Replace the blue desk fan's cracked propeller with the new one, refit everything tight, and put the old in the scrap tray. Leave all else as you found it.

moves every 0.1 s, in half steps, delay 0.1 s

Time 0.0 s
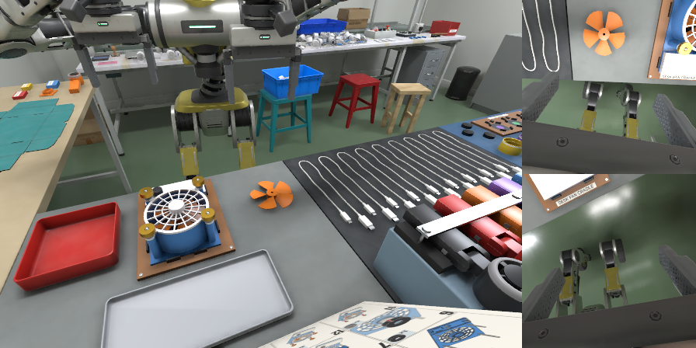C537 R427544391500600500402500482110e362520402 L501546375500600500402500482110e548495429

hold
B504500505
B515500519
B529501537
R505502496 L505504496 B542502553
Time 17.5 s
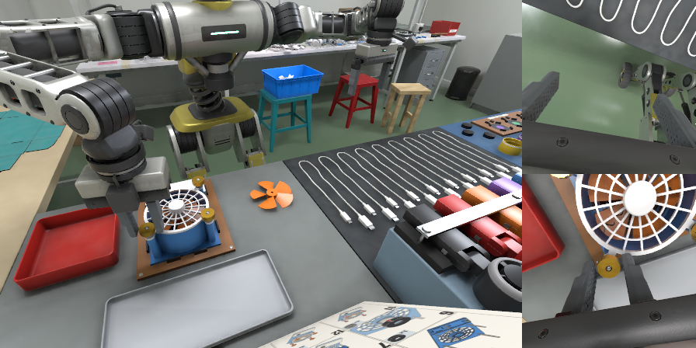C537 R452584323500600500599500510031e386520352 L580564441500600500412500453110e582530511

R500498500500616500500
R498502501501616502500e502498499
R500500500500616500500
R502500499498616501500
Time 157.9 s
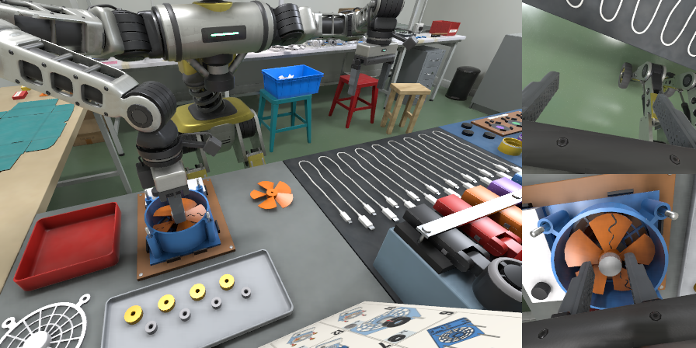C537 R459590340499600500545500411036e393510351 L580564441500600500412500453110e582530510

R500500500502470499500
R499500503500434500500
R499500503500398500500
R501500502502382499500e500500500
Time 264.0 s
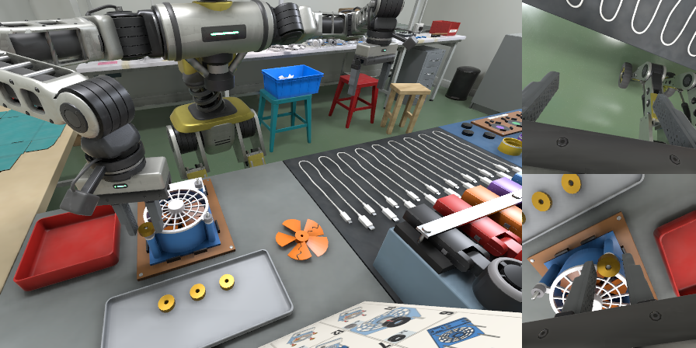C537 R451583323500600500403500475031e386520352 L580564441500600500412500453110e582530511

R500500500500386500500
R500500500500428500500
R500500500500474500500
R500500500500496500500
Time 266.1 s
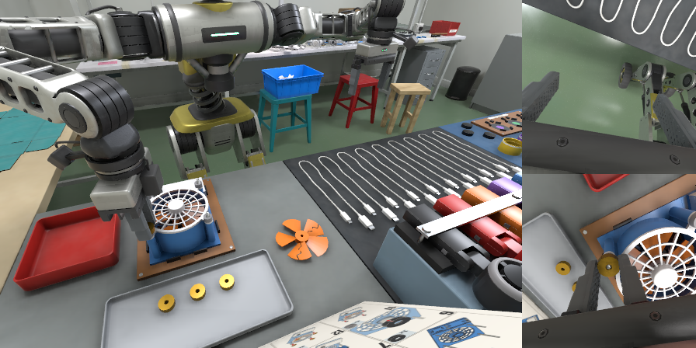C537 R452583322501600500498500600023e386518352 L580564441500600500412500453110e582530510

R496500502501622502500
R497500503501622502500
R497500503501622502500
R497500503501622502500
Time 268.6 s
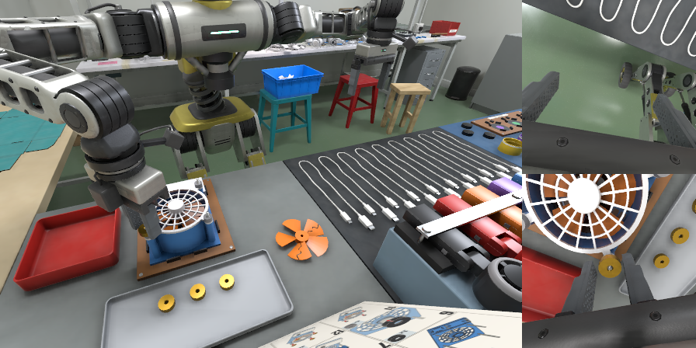C537 R451583323500600500592500460031e386519352 L580564441500600500412500453110e582529511

R500500500502378499500
R500500500502378499500
R500500500500378500500
R500500500500380500500e500500500
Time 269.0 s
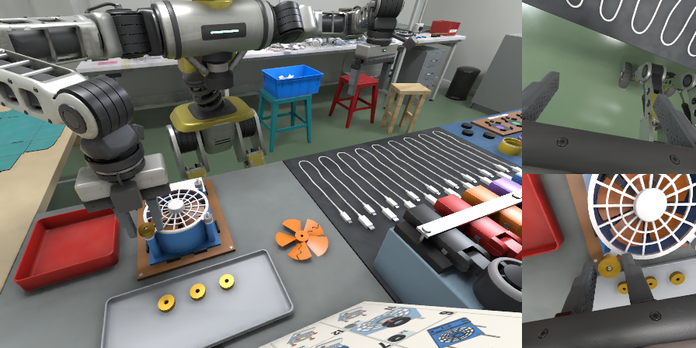C537 R451583323500600500588500547031e386519352 L580564441500600500412500453110e582529511

R500500500500380500500
R500500500502378499500
R500500500502378499500e500500500
R500500500499378498500 Le502508495
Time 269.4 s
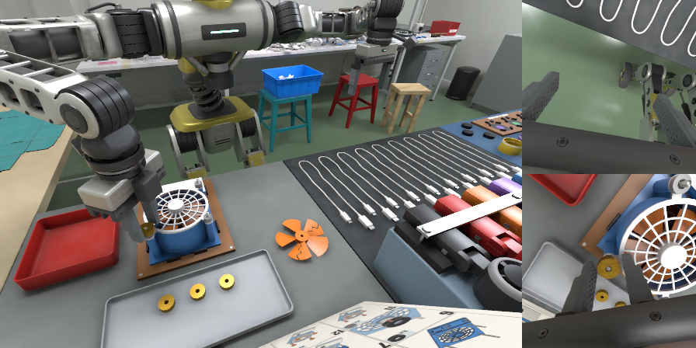C537 R451583323500600500508500600031e386519352 L580564441500600500412500453110e582529511

R500500500499378498500e500500500
R500500500500378500500
R502498499500380500500
R500502500502380499500
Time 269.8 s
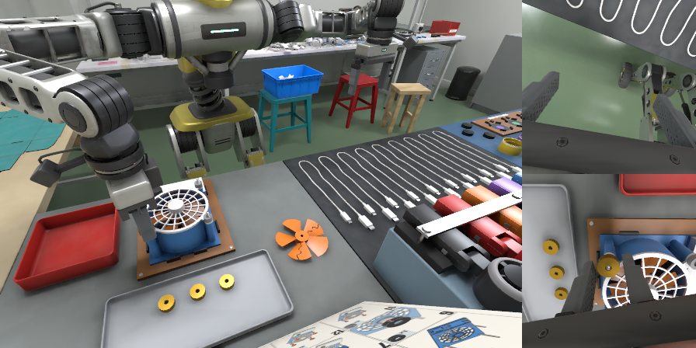C537 R451583323500600499435501576031e386519352 L580564441500600500412500453110e582529511

R500500500502378499500e503496501
R500500500500378500500 Le502508499
R500498500500378500500
R500498500500378500500
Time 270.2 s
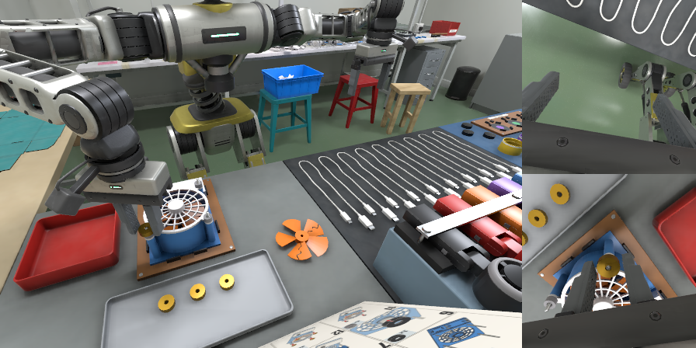C537 R451583323500600500400500497031e386519353 L580564441500600500412500453110e582531510

R498504501500378500500
R500500500500386500500
R500500500500428500500
R500500500
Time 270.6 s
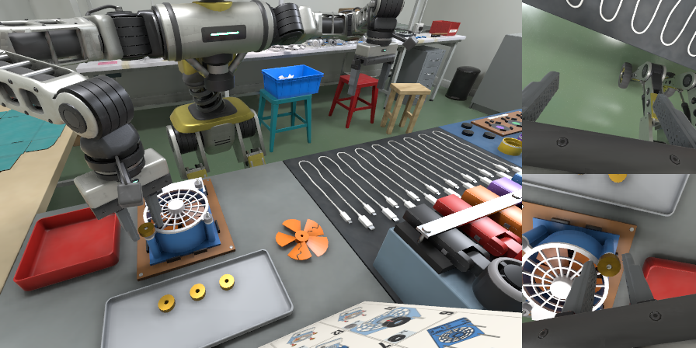C537 R451583323500600500435500424031e386520353 L580564441500600500412500453110e582530510

R500500500500496500500
hold
hold
R500500500500512500469
R500500500500530500500
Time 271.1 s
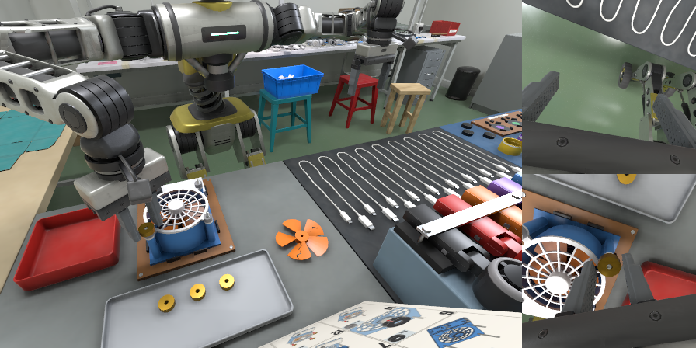C537 R451583323500600500439500421031e386520353 L580564441500600500412500453110e582530510

R500500500500566500500
R500500500500602500500
R500500500500618500500e502496499
R500500500501622502500
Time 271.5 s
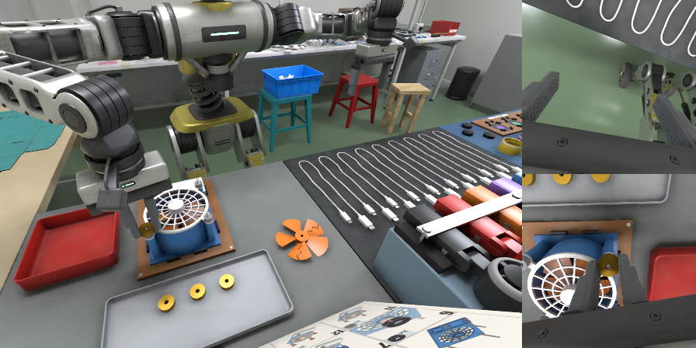C537 R451583323500600500406500466022e386520353 L580564441500600500412500453110e582530511

R500500500501622502500
R500500500499622503500
R498500501499622503500e500496500
R498500501500622500500
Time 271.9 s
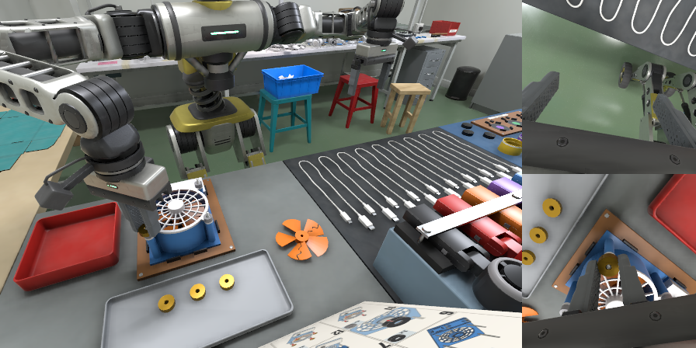C537 R452583323500600500415500552022e386520352 L580564441500600500412500453110e582529511

R498500501500622500500
R498500501501622502500e504498498
R498500501501622502500
R498500501501620502500
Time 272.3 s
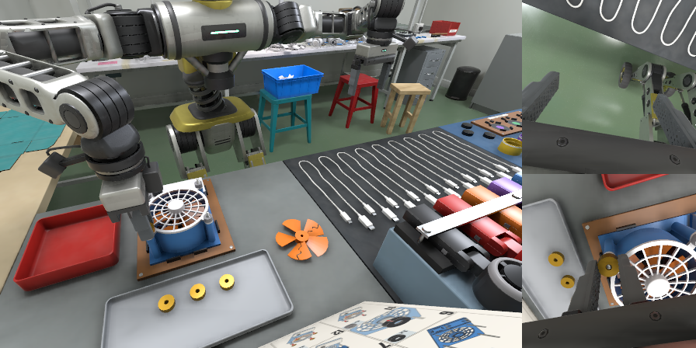C537 R452583322500600500477500597022e386520352 L580564441500600500412500453110e582529511

R496500502501620502500e501492502
R496500502501622502500 Le501506502
R497500503501622502500e500498500
R497500503501622502500
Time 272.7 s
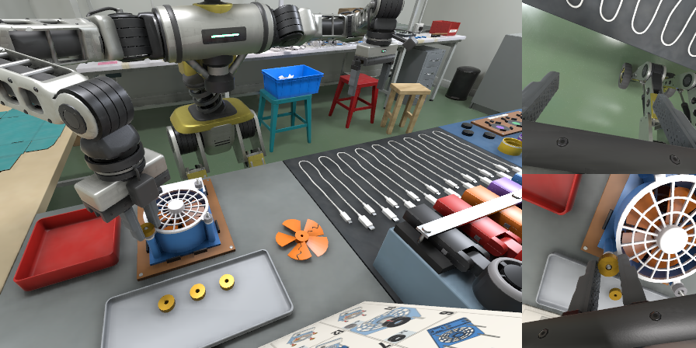C537 R452583322500600500561500579022e386518353 L580565441500600500412500453110e582531510

R499502503501622502500
R499502503501622502500
R499500503501622502500e504498498
R499500503501622502500
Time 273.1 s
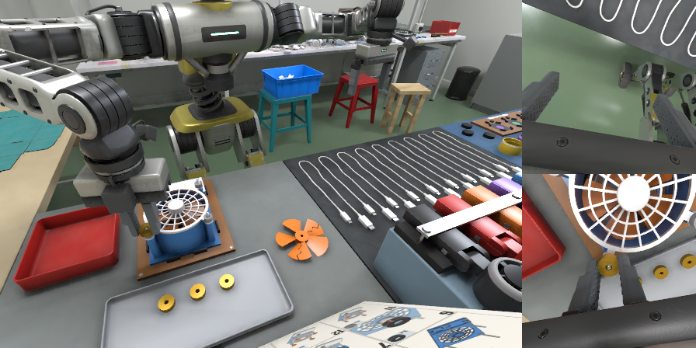C537 R451583322501600500600499502022e386519352 L580564441500600500412500453110e582530510

R499500503501622502500
R499500503501622502500e504496498
R499500503501620502500
R499500503501612502500
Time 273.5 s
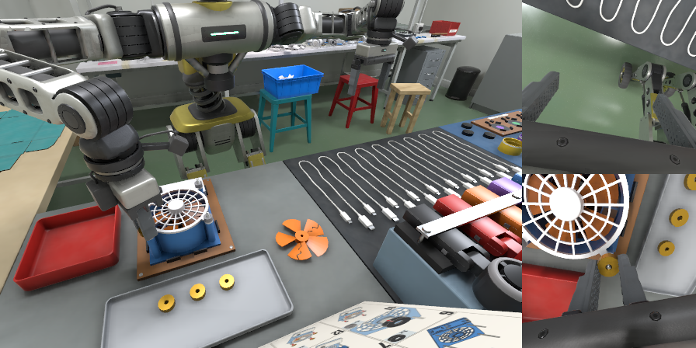C537 R451583322501600500563499423022e386519353 L580564441500600500412500453110e582530511

R501500502501572502500
R501500502501528502500
hold
hold
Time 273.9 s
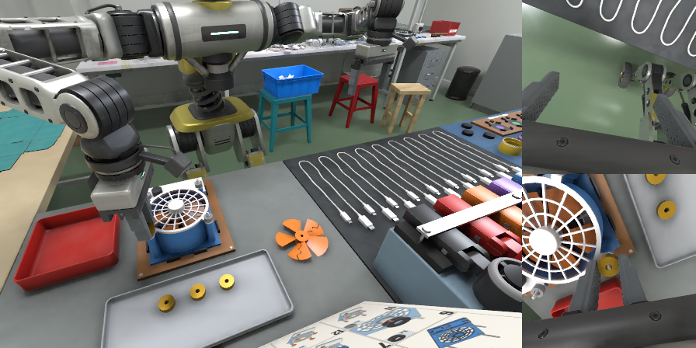C537 R451584322500600500514500401022e386519352 L580564441500600500412500453110e582530511

R501500502500488500515
R501500502502470499509
R500500500502432499500e500496500
R499500498500398500500
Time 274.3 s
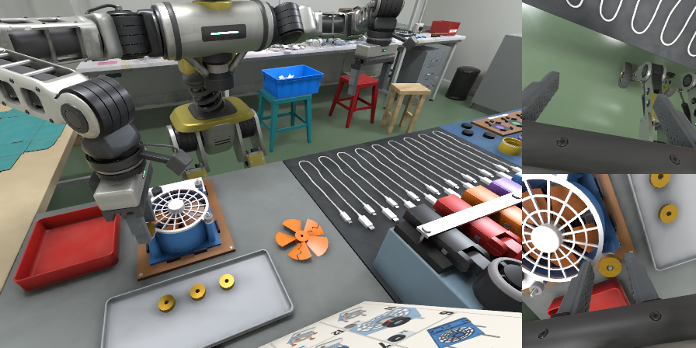C537 R451584323500600500524500403031e386519352 L580564441500600500412500453110e582530511

R500500500500382500500
R500500500500380500500
R499500498500378500500e500500500
R500500500500378500500
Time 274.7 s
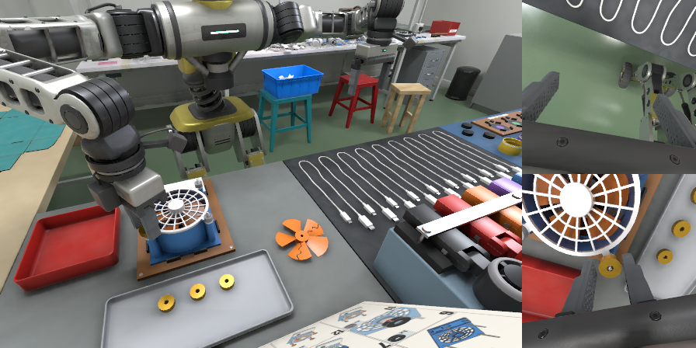C537 R451584323500600500587500450031e386519352 L580564441500600500412500453110e582529511

R500500500500378500500
R500500500502378499500
R500500500502378499500e498498501
R500500500500380500500 Le502508495
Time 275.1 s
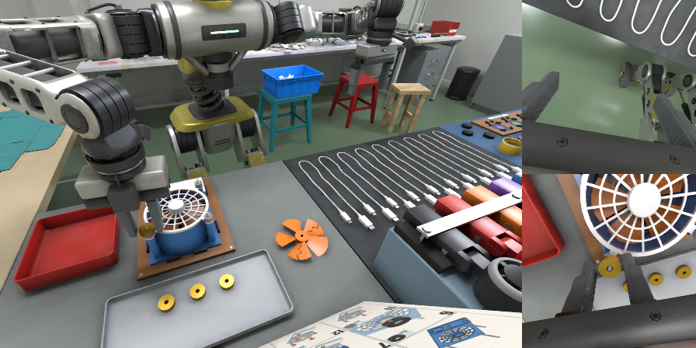C537 R451584323500600500588500547031e386519352 L580564441500600500412500453110e582529511

R500500500499380498500e499494503
R500500500502378499500 Le501504497
R500496500500378500500
R500500500500378500500
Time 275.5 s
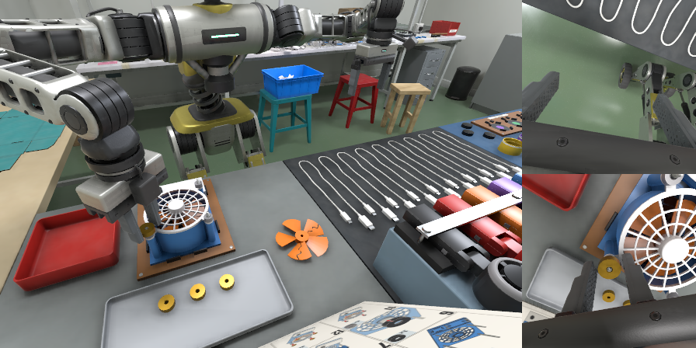C537 R451584323500600500530500596031e386518353 L580564441500600500412500453110e582531510

R500502500502378499500
R500500500502378499500
R500500500500380500500
R500500500500380500500
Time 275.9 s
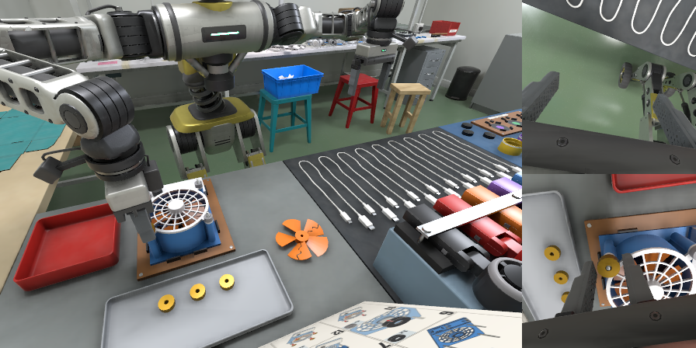C537 R451584323500600500435500576031e386519352 L580564441500600500412500453110e582530510

R500500500500378500500
R500500500502378499500
R500500500502378499500e500500500
R500500500500378500500
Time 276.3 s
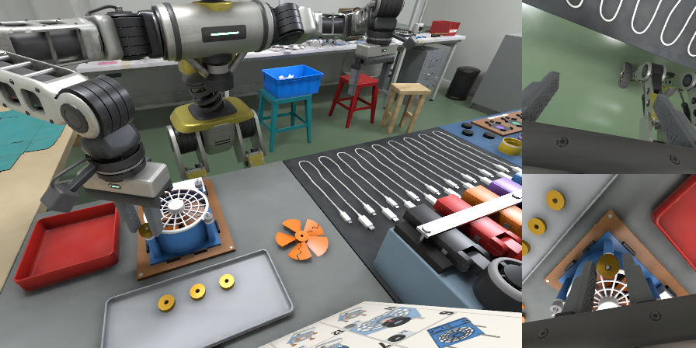C537 R451584323500600500400500508031e386520352 L580564441500600500412500453110e582530510

R500500500500378500500
R500502500500386500500e500500500
R500500500500428500500
R500498500500474500500
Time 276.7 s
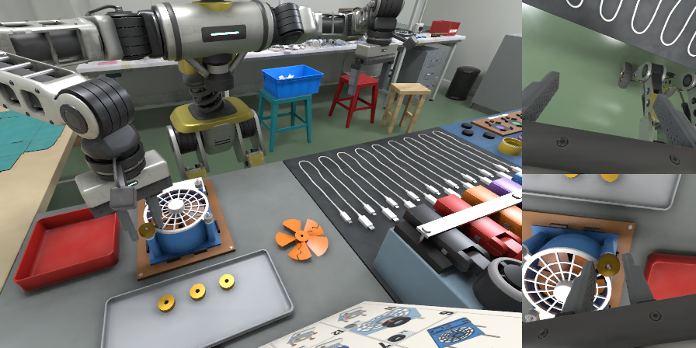C537 R451584323500600500435500424031e386520352 L580564441500600500412500453110e582530510

hold
hold
R500500500500512500469
R500500500500530500500
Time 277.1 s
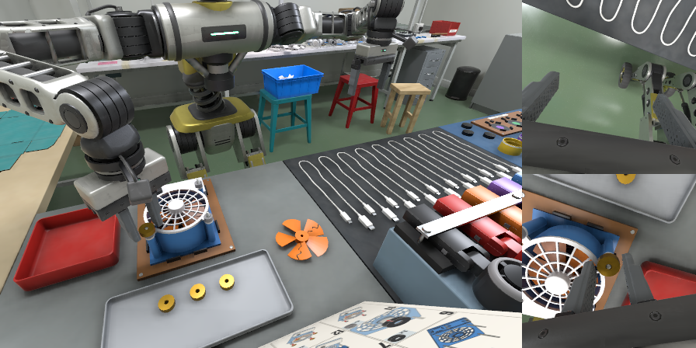C537 R451583323500600500438500421030e386520352 L580564441500600500412500453110e582530510

R500502500500566500500
R500502500500600500500e502498499
R500502500500618500500
R500502500500622500500
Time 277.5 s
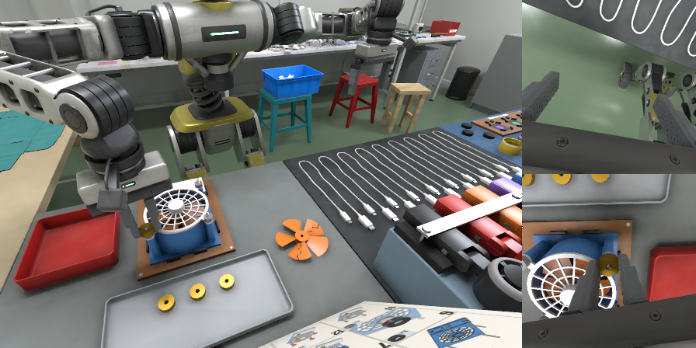C537 R451583323500600500410500456022e386520352 L580564441500600500412500453110e582530511

R500502500500622500500e500498500
R500502500498622501500
R497502499499622503500
R497502499500622500500
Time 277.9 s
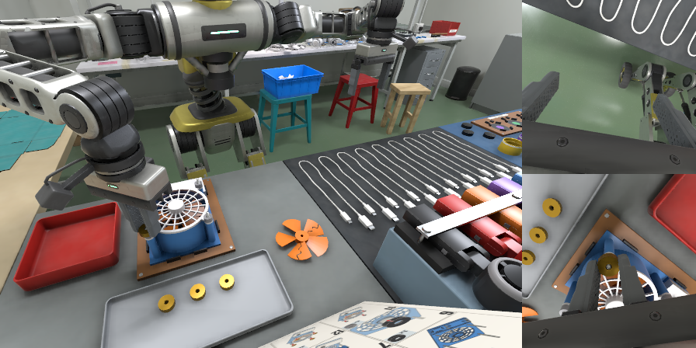C537 R452583323500600500415500552022e386520352 L580564441500600500412500453110e582529511

R498502501500622500500e501492502
R498502501501622502500 Le501504502
R498502501501622502500e500498500
R496502502500622500500
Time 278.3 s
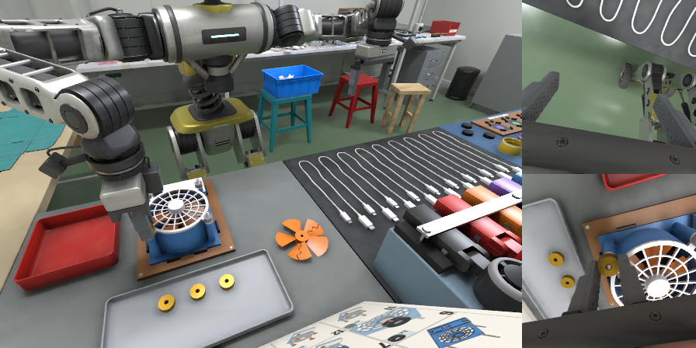C537 R452584323500600500477500597022e387518352 L580565441500600500412500453110e582531510

R496502502500622500500
R496502502501622502500
R497502503501622502500
R497502503501620502500e502496499
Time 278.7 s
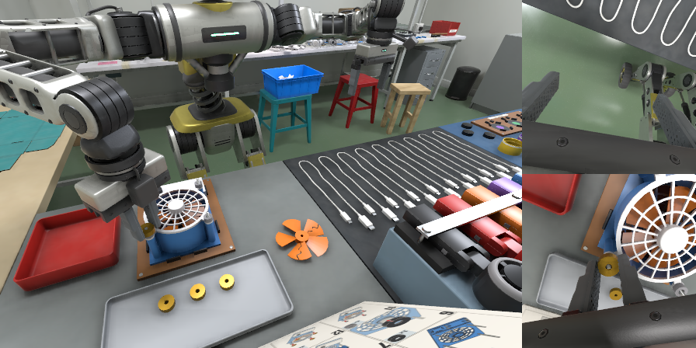C537 R452584322501600499561500579022e386519353 L580564441500600500412500453110e582530510

R497502503501620502500
R497502503501622502500
R497502503501622502500e502498499
R500502504501622502500
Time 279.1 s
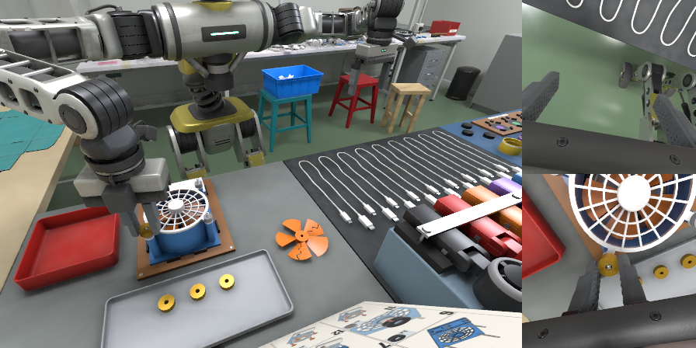C537 R451584322500600499600500502022e386519352 L580564441500600500412500453110e582530511

R500502504501622502500
R500502504501620502500e502498499
R499502503502620499500
R499502503500614500500
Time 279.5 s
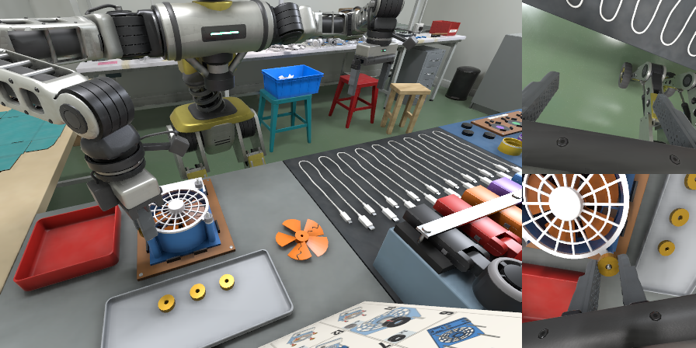C537 R451584322500600499564499423022e386519352 L580564441500600500412500453110e582530511

R501502502500572500500
R501500502500526500500
hold
hold
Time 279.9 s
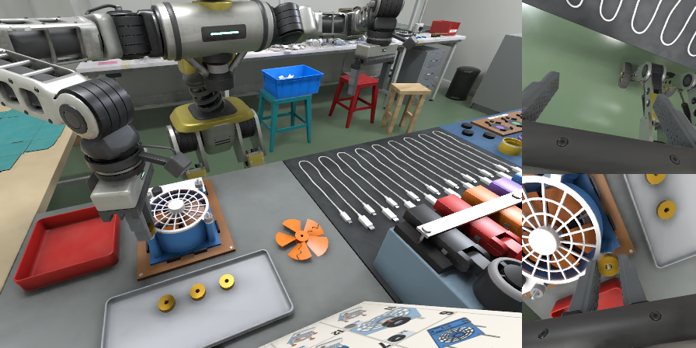C537 R451584322500600499515499401022e386519353 L580564441500600500412500453110e582530511

R501500502500488500514e502494499
R501500502502470499509 Le501504497
R500500500502434499500e502498499
R499500498500400500500
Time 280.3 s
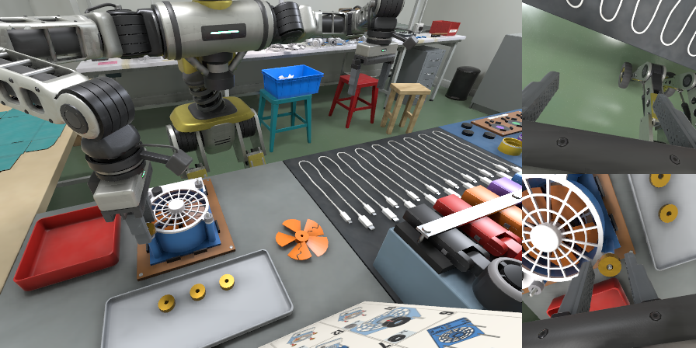C537 R451584323500600500524500403036e386518352 L580564441500600500412500453110e582530511

R500500500500382500500
R501502502500378500500
R500500500500378500500e502500499
R500500500500378500500
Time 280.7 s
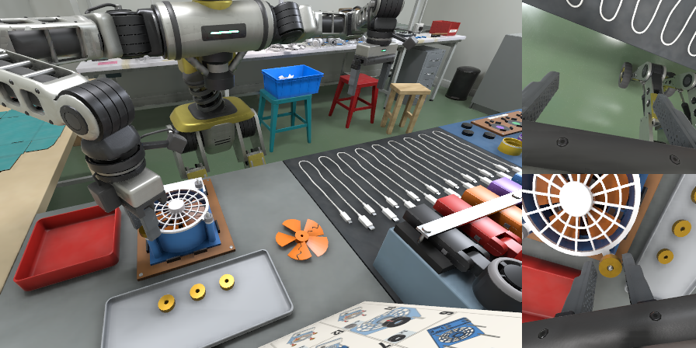C537 R451584323500600500592500460031e386519352 L580564441500600500412500453110e582529511

R500498500500378500500
R500500500502378499500
R500500500502378499500e498498501
R500500500500378500500 Le501506497
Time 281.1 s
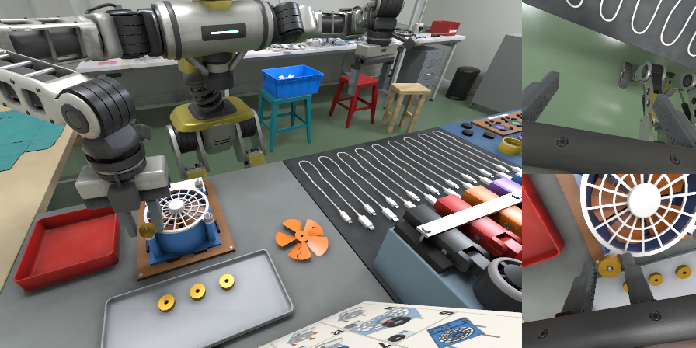C537 R451584323500600500593500537031e386519352 L580564441500600500412500453110e582529511

R500500500499378498500e499494503
R500500500502380499500 Le501504502
R499498498502380499500
R500500500500378500500
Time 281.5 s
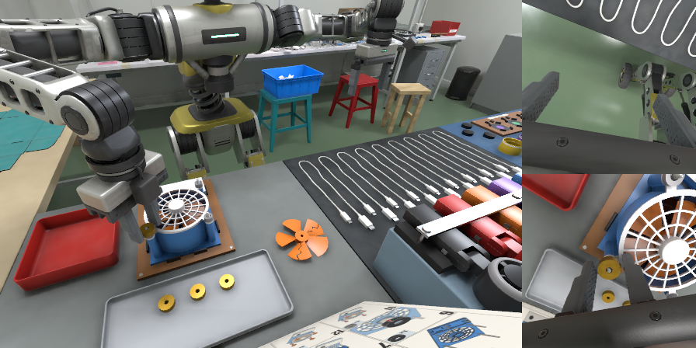C537 R451584323500600500530500596031e386518353 L580564441500600500412500453110e582531510

R500502500500378500500
R500500500502378499500
R500500500502378499500
R500500500500378500500
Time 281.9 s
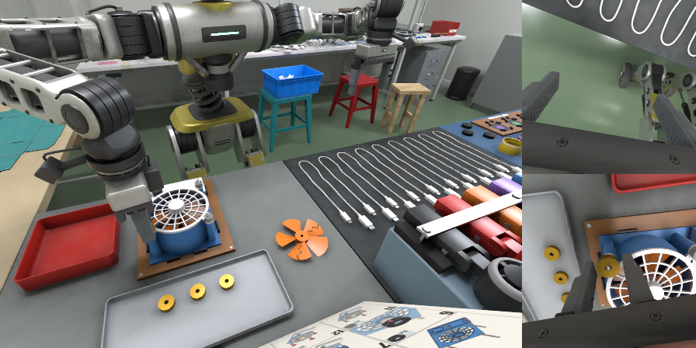C537 R451584323500600500444500583031e386519352 L580564441500600500412500453110e582530511

R500500500500380500500
R500500500500380500500
R500500500502378499500e500500500
R500500500502378499500
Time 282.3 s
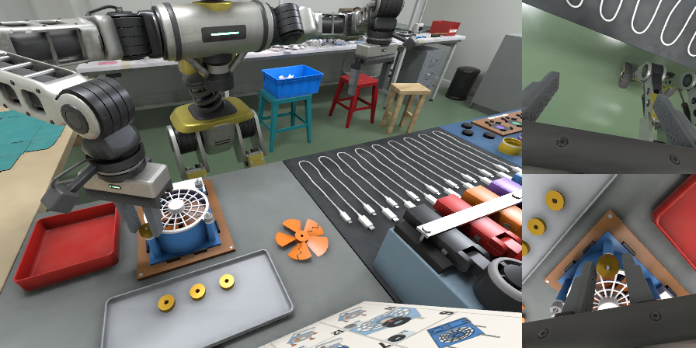C537 R451584323500600500400500497031e386520352 L580564441500600500412500453110e582530511

R500500500500378500500
R500500500500386500500e500500500
R500500500500428500500
R500500500500474500500
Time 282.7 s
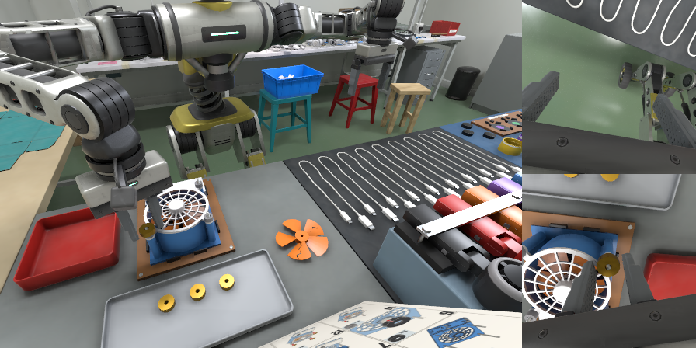C537 R451584323500600500430500428031e386520352 L580564441500600500412500453110e582530511

hold
hold
R500500500500512500469
R500500500500530500500
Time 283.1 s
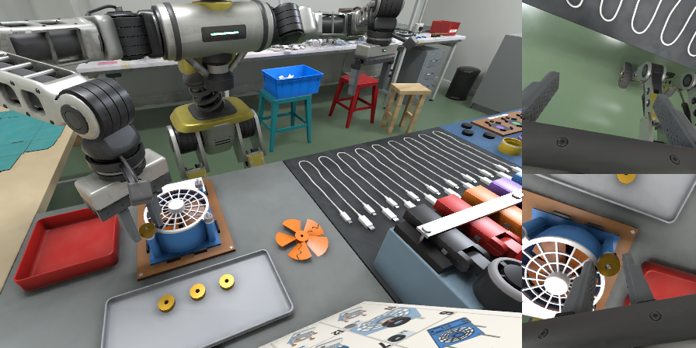C537 R451584323500600500439500421031e386520352 L580564441500600500412500453110e582530511

R500500500500564500500
R500500500500598500500e502496499
R499500498500614500500
R499500498500616500500
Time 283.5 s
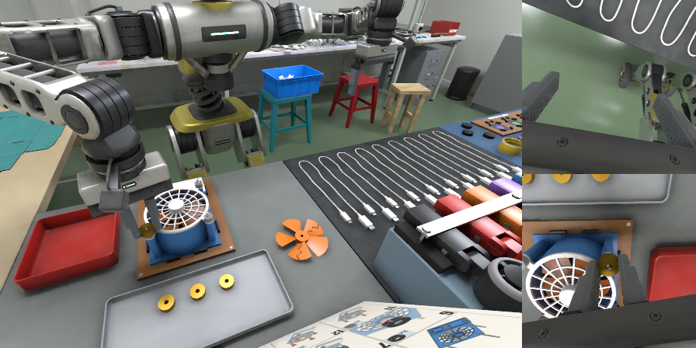C537 R451584323500600500406500465022e386520352 L580564441500600500412500453110e582529511

R499500498498616501500
R499500498498616501500e502496499
R499500498498618501500 Le501506497
R497500499498618501500e500496500
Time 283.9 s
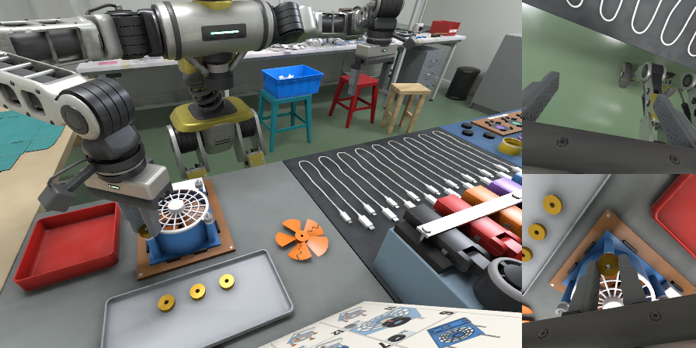C537 R452584323500600500407500537022e386520352 L580564441500600500412500453110e582529511

R497500499500618500500
R497500499500616500500
R496500500501616502500e501496502
R496500502501618502500 Le502508499
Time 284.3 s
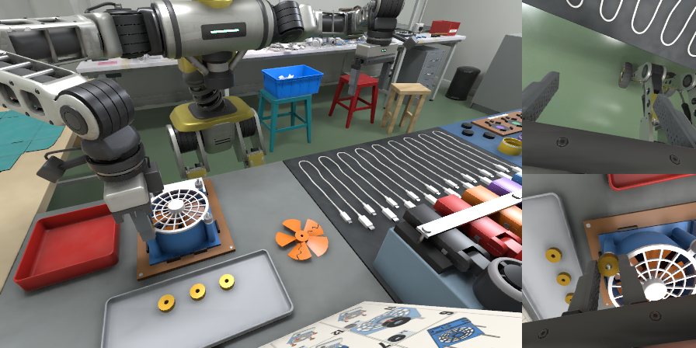C537 R452584323501600500468500595022e386520352 L580564441500600500412500453110e582529511

R496500502501618502500
R496500502501616502500
R496500502501616502500
R497500503501618502500
